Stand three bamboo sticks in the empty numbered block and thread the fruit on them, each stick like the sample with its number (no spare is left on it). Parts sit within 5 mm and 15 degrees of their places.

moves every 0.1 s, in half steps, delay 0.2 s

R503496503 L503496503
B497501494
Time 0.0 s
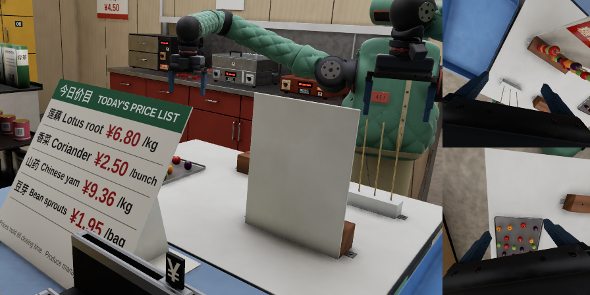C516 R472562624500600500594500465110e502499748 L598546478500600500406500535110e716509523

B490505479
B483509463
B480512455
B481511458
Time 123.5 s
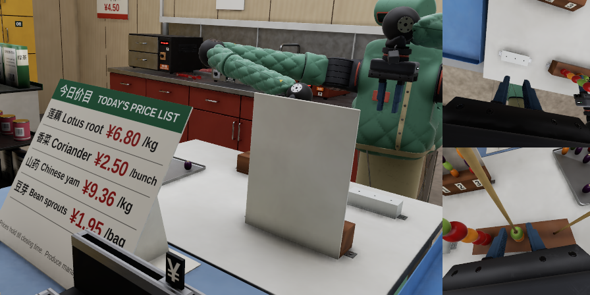C516 R548595575461571441416500554040e493530705 L612551526500600500421500562028e738511521

R515474558
R498478573500502500500
R467488578e503516600
R441498576500502500496e510526620
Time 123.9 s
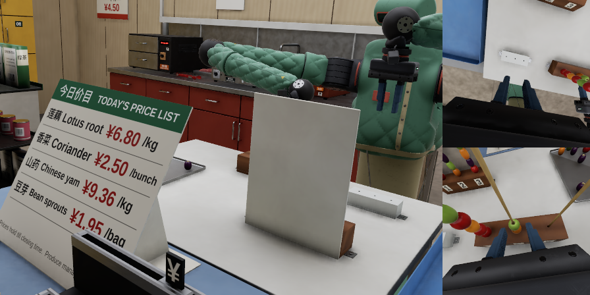C516 R550591585461570441416500555040e493531717 L612551526500600500422500562028e738511521

R424504564500504500500e514534618
R415506549e518534602
R404504531500504500500e520526580
R400506515500504500500
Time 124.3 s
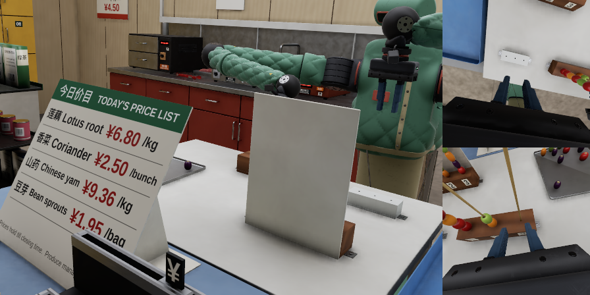C516 R536591600460570441417500556036e496538743 L612551527500600500421500562028e738510521

R402506493500504500500
R404508478500504500500
R404512466500504500500
R409516462499504502500
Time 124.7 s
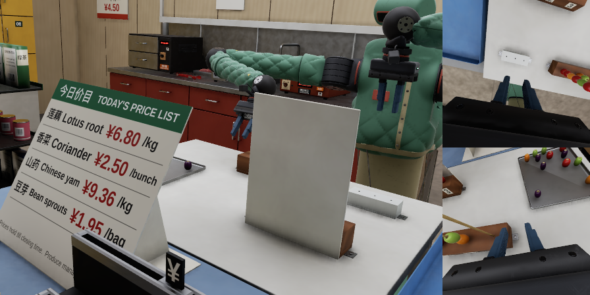C516 R516593602459571442419500558036e499541752 L612551526500600500421500562028e739511521

R413520458499504502500
R416522457500504500500e486486445
R424524459
R432524466499502502500
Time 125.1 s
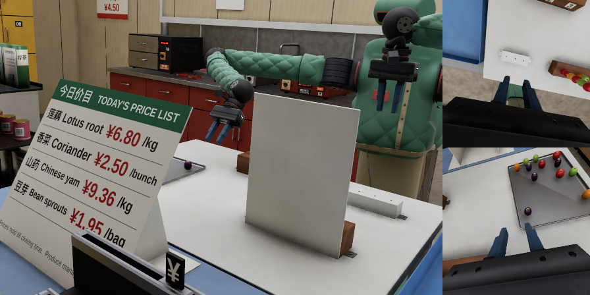C516 R493599592457571444421500561036e497540746 L612551526500600500421500562028e738510521

R452524479
R469520486499502502500
R485510494
R495506497
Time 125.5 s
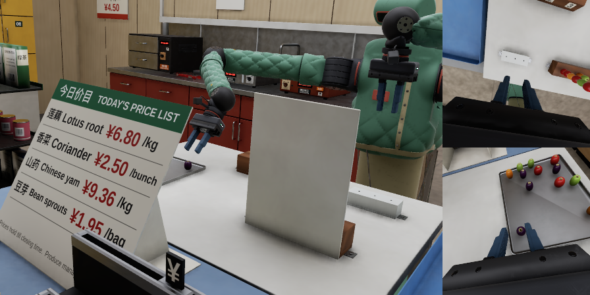C516 R480604586457571444421500562036e496539741 L612551526500600500421500562028e738510521

hold
R502498501
hold
hold
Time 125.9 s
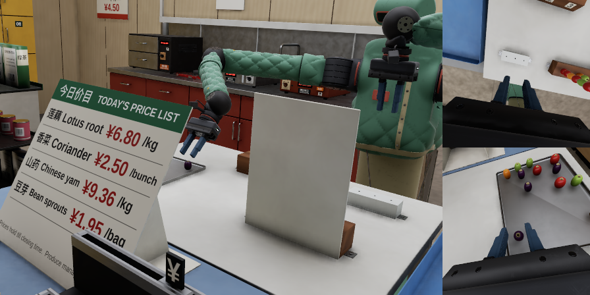C516 R477607585456570444422500562036e495540739 L612551526500600500421500562028e739510521

hold
R503516499
R503534499
R503538499
R503534502
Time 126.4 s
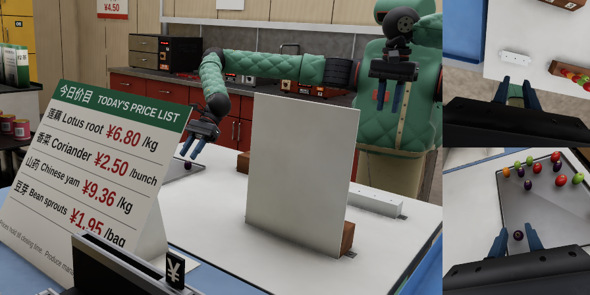C516 R477610585456570444422500562036e495540739 L612551526500600500421500562028e739510521

R503520502
R503508502
R503500499
hold
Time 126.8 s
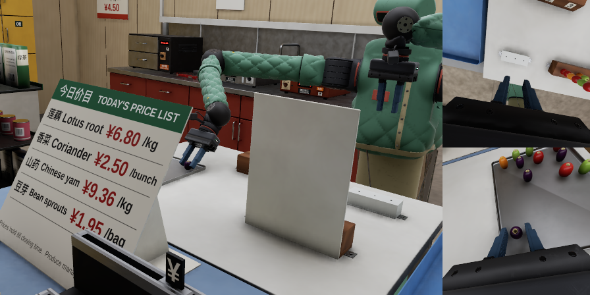C516 R477617585456570444422500562036e495542737 L612551526500600500421500562028e739510521

hold
R502496501500500500484
hold
hold
hold
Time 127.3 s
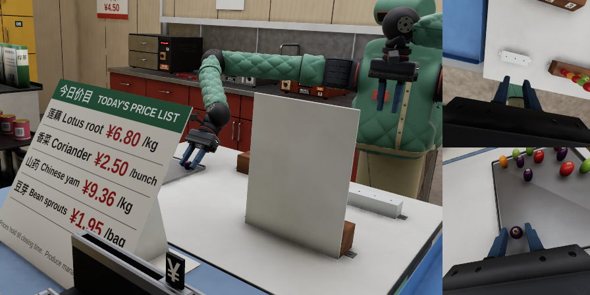C516 R477617584456570444422500562026e495542737 L612551526500600500421500562028e739510521

hold
hold
R503474502e498488487
R503448502
R509420501
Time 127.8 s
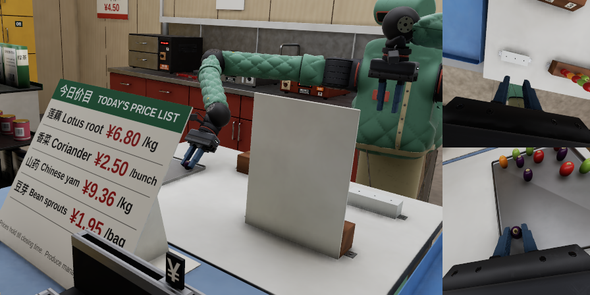C516 R477617584456571444422500562022e495541737 L612551526500600500421500562028e739510521

R518404501
R528392500500498500500
R538400499
R548400498502498501500e499474490
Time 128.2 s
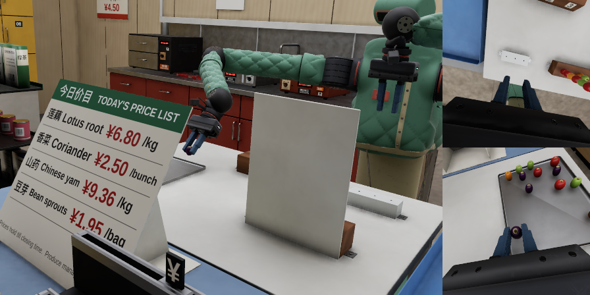C516 R479599585456570444422500562022e496538741 L612551526500600500421500562028e739510521

R553402497502498501500e499470483
R560406496500498500500e498474480
R569410497500496500500e498472476
R574420497
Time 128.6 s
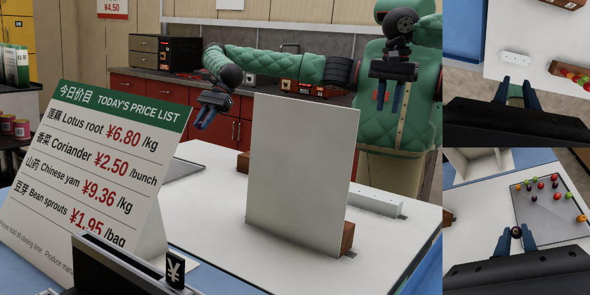C516 R489578584457571444421500561022e496533740 L612551526500600500421500562028e739510521

R579424496500498500500
R584430496500496500500
R591436496
R597446497500496500500e499462455
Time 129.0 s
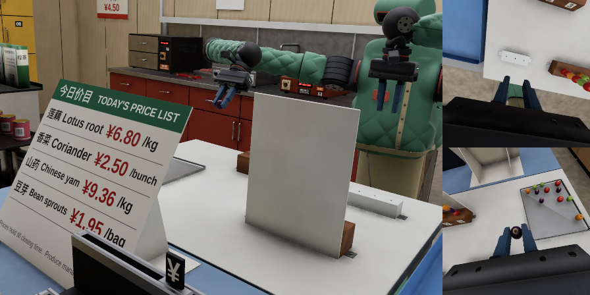C516 R506561583458571443419500559022e496527736 L612551526500600500421500562028e738510521

R604456497
R605468500500496500500
R604482501
R601496502501498498500e500468442
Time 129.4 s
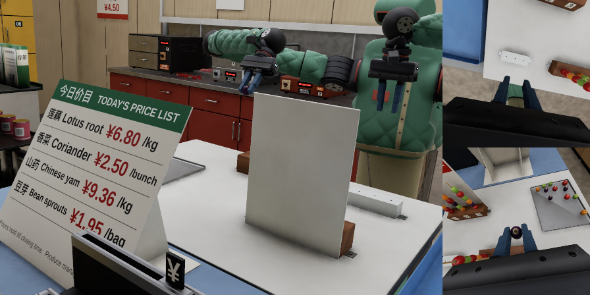C516 R524551583459570442418500557022e496521730 L612551526500600500421500562028e738511521

R591506503501498498500e501472444
R572508504500498500500e500482453
R551506505500498500500e501490463
R531502502e501492475
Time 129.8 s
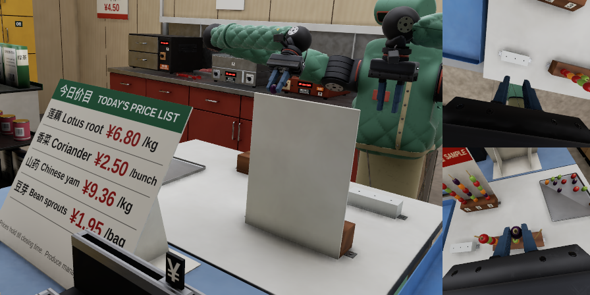C516 R547550583461571441417500555022e496513718 L612551526500600500421500562028e738510521

R518500501
hold
R504496500
R504496500
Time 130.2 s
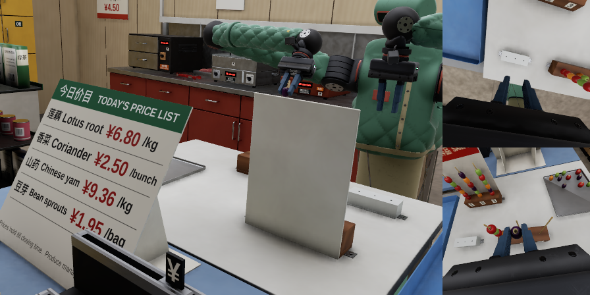C516 R553552584461571441416500555022e496512715 L612551526500600500421500562028e738510521

hold
hold
hold
R491498488
R480498472
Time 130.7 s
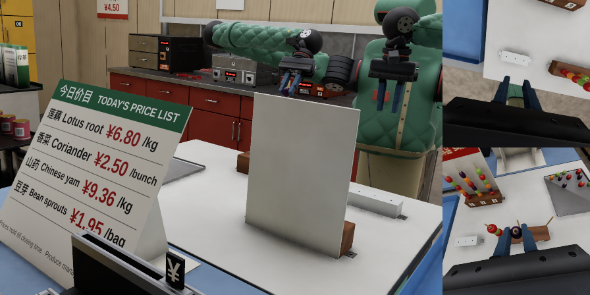C516 R553551583461571441416500555022e496512715 L612551526500600500421500562028e738510521

R479500469
R483502474
R492504486
R498506496
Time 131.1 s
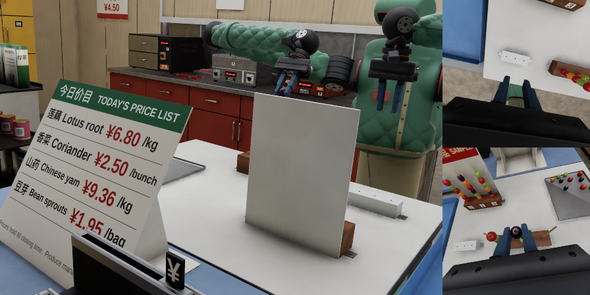C516 R548552577461571441416500555022e496512712 L612551526500600500421500562028e738510521

R502512501
R503518502
R503532499
R504546498e496516484
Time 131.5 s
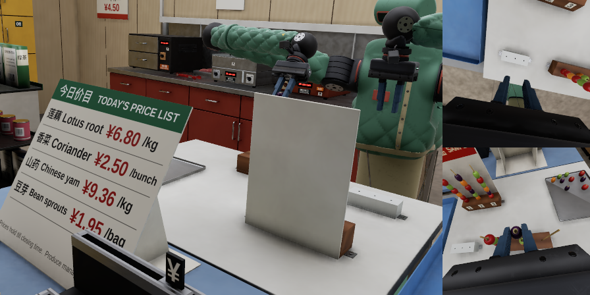C516 R548555577461571441416500555022e496513712 L612551526500600500421500562028e738510521

R504566498e494520483
R504582500e493530480
R504584500e493534480
R504582500
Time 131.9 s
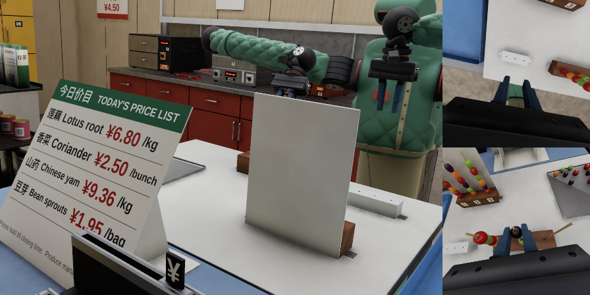C516 R548570576461571441416500555022e495519710 L612551526500600500421500562028e738510521

R504568500
R503550499
R502530501
R503514502500500500518
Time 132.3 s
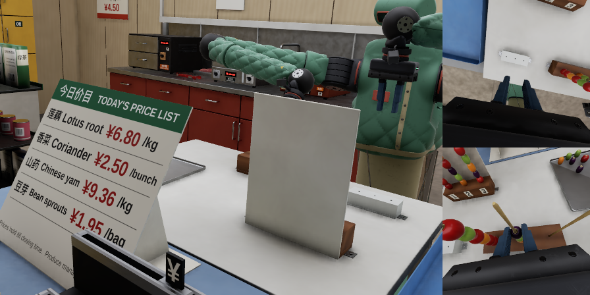C516 R548586576461571441416500555022e494525707 L612551526500600500421500562028e738510521

R503502502
hold
hold
R503496499
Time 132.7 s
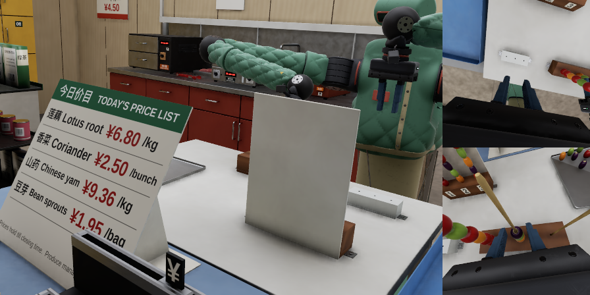C516 R548588576461571441416500555040e494526707 L612551526500600500421500562028e738510521

hold
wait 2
R514486520
R523476539
R509478563
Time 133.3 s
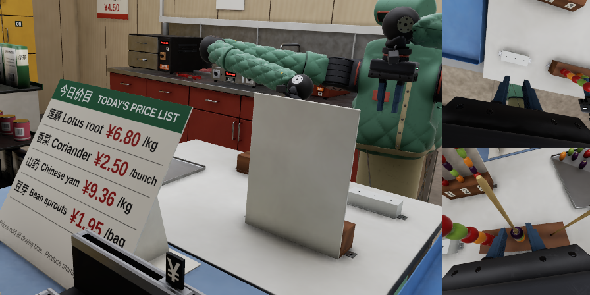C516 R549588577461571441416500555040e494526707 L612551526500600500421500562028e738510521

R483486579e503512585
R453498583500502500500
R429508576500504500500
R415518561500506500500
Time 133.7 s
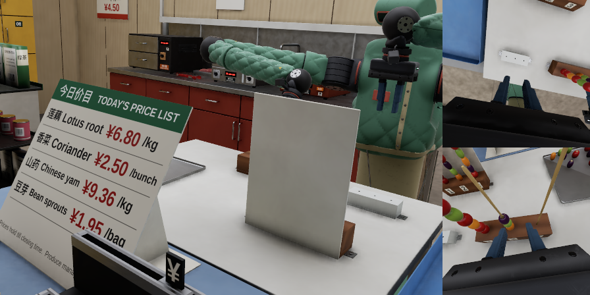C516 R547584591461571441416500555040e494527720 L612551526500600500422500562028e738510521

R406518544502506501500
R397516525502506501500
R396514503500506500500
R398514483
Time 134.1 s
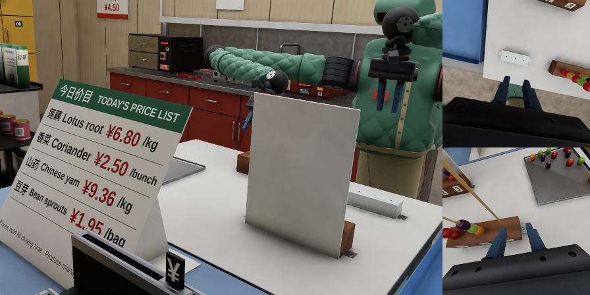C516 R523589603459571443419500559040e498539750 L612551526500600500421500562028e738511521

R400512468499504502500e495494481
R403508456499506502500e488486462
R404508450499506502500e486480445
R409510446500506500500e484480441
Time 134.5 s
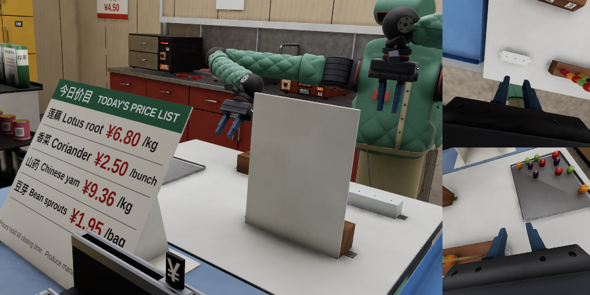C516 R500593596456571444421500562040e498539750 L612551526500600500421500562028e738510521

R408506443
R411506442499504502500
R410508444499504502500
R410508444500504500500
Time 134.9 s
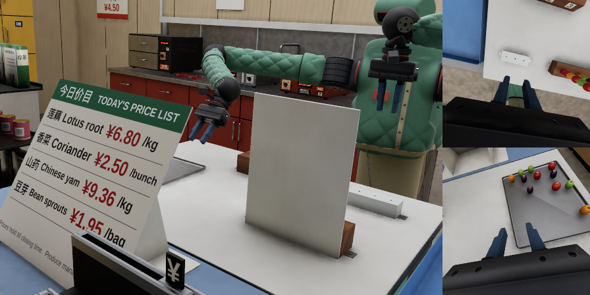C516 R479596584455571446424500564040e495536739 L612551526500600500421500562028e738510521

R407508445500504500500e489486421
R408508447499504502500e491486418
R404508450499504502500e493492419
R404512454e494498420
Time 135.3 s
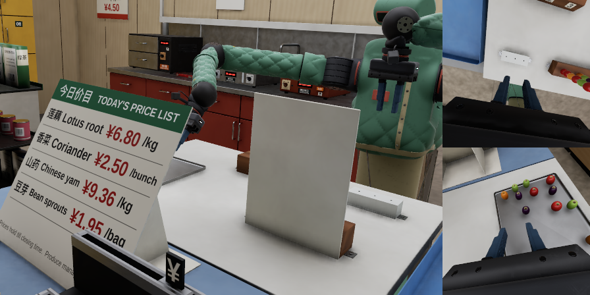C516 R458599572453571447425500566040e493534725 L612551526500600500421500562028e739510521

R404514459499504502500e496498416
R408514464e498504417
R417512471
R432514481500502500500
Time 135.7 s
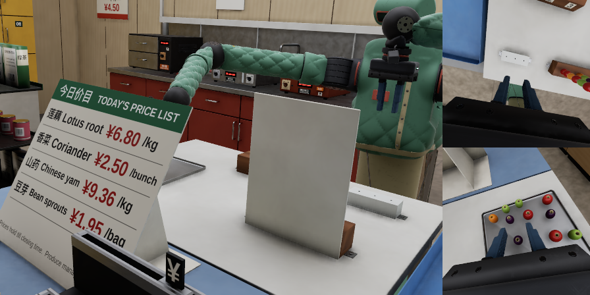C516 R438603563452571448427500568040e493533714 L612551526500600500421500562028e739510521

R453510488
R478506494
R491504499
hold
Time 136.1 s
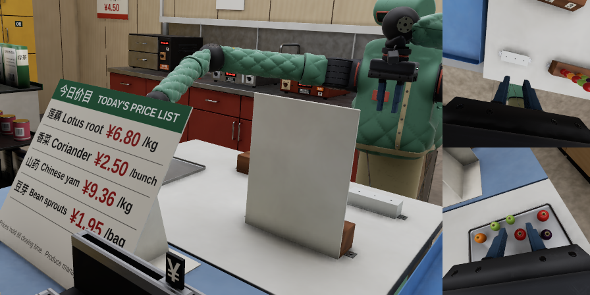C516 R424607559452571449427500569040e493535704 L612551526500600500421500562028e739510521

R503496499
R503496499
hold
hold
hold
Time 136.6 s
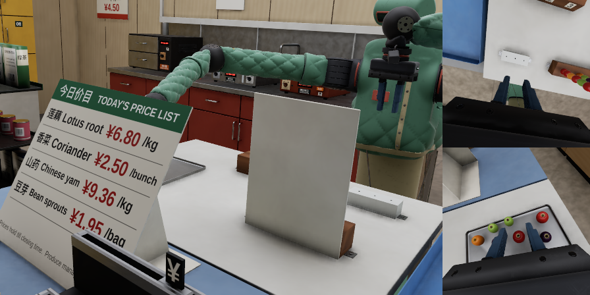C516 R423607559452571449427500569040e493535703 L612551526500600500421500562028e739510521

R503514502
R505532503
R504540500
R504534500
R504520500e501510468
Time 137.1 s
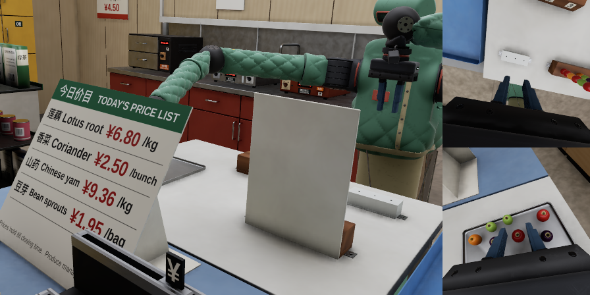C516 R423612559452571449427500569040e493537702 L612551526500600500421500562028e739510521

R503508502
hold
hold
R503496502499500502485
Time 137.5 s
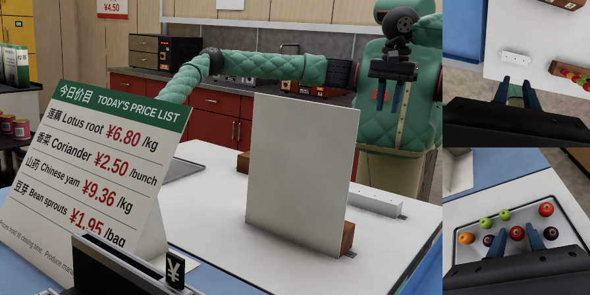C516 R423617559452571449427500569040e493538701 L612551526500600500421500562028e739510521

hold
hold
hold
hold
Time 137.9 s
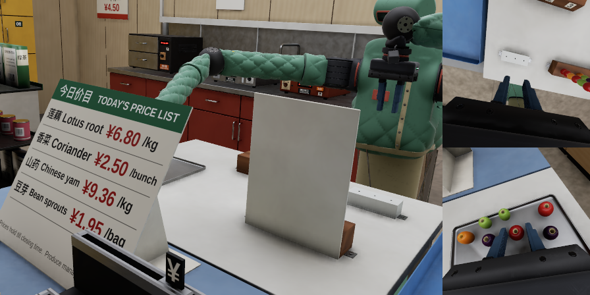C516 R423617559451570448427500569030e493538702 L612551526500600500421500562028e739510521

hold
R503472502500500500496
R508448502
R531430502
R558422504
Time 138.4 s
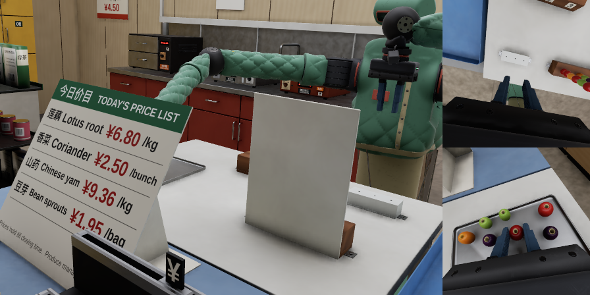C516 R423615559451570448427500569029e493538702 L612551526500600500421500562028e739510521

R581426509500498500500e501476517
R593440511501496498500
R598444515
R600446516500496500500
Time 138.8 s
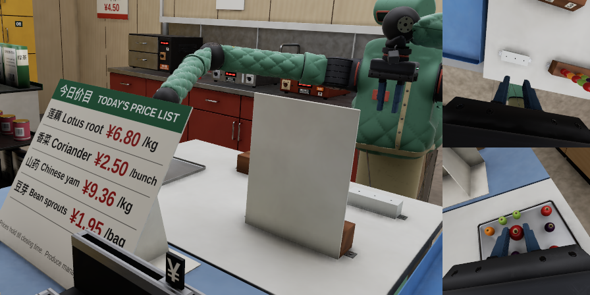C516 R434600560451570448427500568029e493532709 L612551526500600500421500562028e739510521

R596446518500496500500
R595446520501496498500e502484515
R597446521
R598444523502496501500
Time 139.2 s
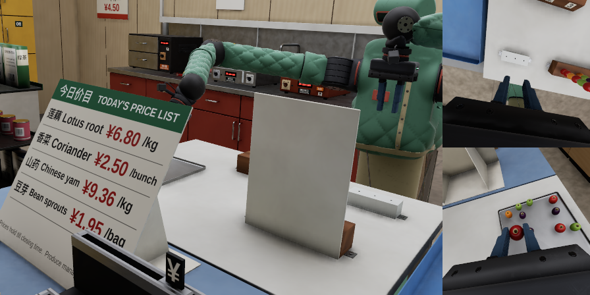C516 R455589563453570447425500567029e493530718 L612551526500600500421500562028e739510521

R600444524
R597442525500496500500
R597442525501496498500
R597444525501496498500e503480502
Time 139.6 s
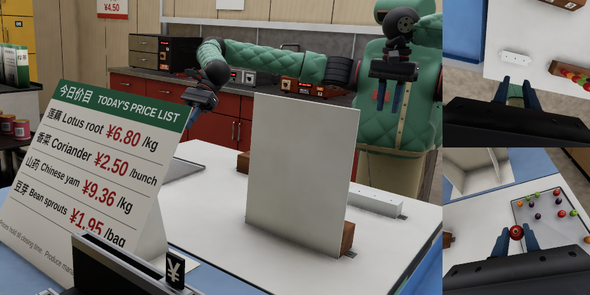C516 R479576569454570446424499564029e494527726 L612551526500600500421500562028e739510521

R597444525500496500500e504478498
R596446527500496500500e503482495
R599446526501496498500e501482494
R597450525501496498500e502478489
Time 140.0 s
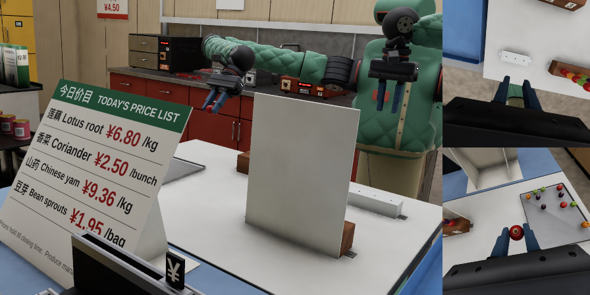C516 R499564575456570444422500562029e495523729 L612551526500600500421500562028e739510521

R600452524500494500500
R601454523
R606460521501496498500
R609472516501494498500
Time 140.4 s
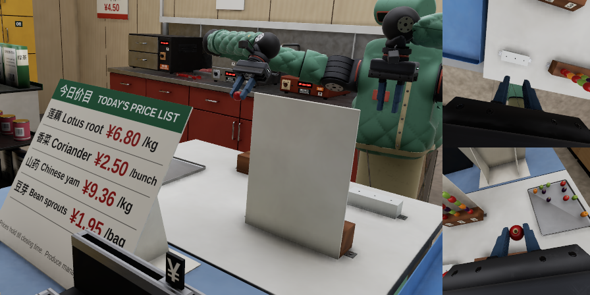C516 R520553581458570443420500559029e496519728 L612551526500600500421500562028e738510521

R603488510500494500500e503466455
R596500504500494500500
R575508498
R555514498503496499500
